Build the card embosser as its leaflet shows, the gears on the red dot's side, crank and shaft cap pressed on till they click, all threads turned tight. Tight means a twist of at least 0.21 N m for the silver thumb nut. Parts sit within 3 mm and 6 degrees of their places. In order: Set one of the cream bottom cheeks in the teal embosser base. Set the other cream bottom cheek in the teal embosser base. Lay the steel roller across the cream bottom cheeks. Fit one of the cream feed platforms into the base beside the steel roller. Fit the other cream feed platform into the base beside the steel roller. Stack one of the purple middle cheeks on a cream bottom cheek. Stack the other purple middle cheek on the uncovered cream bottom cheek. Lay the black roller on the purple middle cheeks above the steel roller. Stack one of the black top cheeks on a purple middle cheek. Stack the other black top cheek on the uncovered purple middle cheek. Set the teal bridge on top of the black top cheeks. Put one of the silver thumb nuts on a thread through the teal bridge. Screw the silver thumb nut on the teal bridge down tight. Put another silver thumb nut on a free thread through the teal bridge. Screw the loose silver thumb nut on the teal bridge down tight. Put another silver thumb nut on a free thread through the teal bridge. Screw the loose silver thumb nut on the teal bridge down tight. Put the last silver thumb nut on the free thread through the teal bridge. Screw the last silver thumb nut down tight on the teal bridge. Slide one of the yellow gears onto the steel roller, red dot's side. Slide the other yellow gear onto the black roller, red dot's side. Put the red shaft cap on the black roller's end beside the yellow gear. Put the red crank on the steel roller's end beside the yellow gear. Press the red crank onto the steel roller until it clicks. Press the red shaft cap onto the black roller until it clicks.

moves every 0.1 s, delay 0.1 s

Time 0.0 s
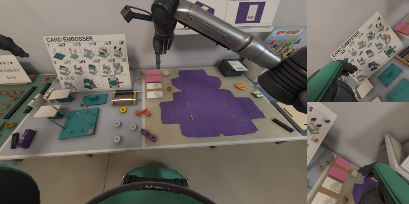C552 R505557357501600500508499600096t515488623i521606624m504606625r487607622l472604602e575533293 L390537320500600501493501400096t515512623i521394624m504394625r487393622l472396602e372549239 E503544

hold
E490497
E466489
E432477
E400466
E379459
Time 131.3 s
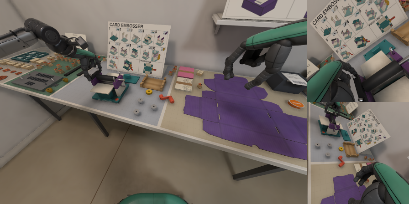C546 R555535307500600500453500588036t515521624i524572625m506572625r490541566l479539560e624523235 L426564365497600500477500403051t514497624i514407625m506455562r490457556l478458551e384527266 E500532

Lt501506500i501496500m500501506r500501502
Li501499500r500502506l500501504
Lm500500506r500501504l500501503
L500497500m500500506r500502507l501501506
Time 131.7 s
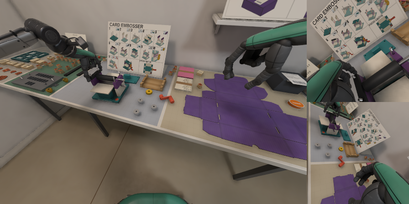C546 R555535307500600500453500588036t515521624i524572625m506572625r490541566l479539560e624523235 L426564365497600500477500403059t515503624i515403625m506456568r490459559l478459553e384527266 E500532

L500485500t500499500m500500505r500501505
L499471497500501500500l501501504
L497464485500505500500r500500502l500500502
L494466470500509499500m500500501
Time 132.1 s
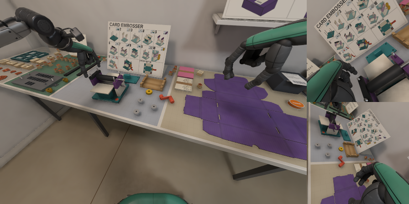C546 R555535307500600500453500588036t515521624i524572625m506572625r490541566l479539560e624523235 L426556364497600501476500403058t515502624i515404625m506456573r490460565l479461559e384525266 E500532

L491478456500511499500l500500501e479496466
L489493447499511499500e476499456
L488503444499510499500e477505451
L488505443499510499500
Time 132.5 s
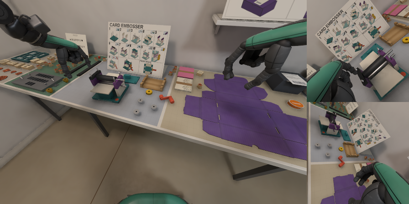C546 R555535307500600500453500588036t515521624i524572625m506572625r490541566l479539560e624524235 L422549346498600501462501407057t515502624i515404625m506456574r490460566l479461560e376524254 E500532

L488504443499510500500
L488501443499510500500
L488498443498510499500
L488496443498510499500
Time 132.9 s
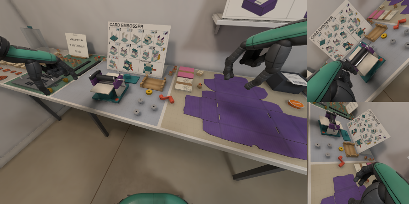C546 R555535307500600500453500588036t515521624i524572625m506572625r490541566l479539560e624523235 L417550323498600502450501413057t515502624i515404625m506456574r490460566l479461560e369527232 E500532

L489495444499511499500
L490496446499511499500e504510451
L491497455499509499500
L493499466498506499500
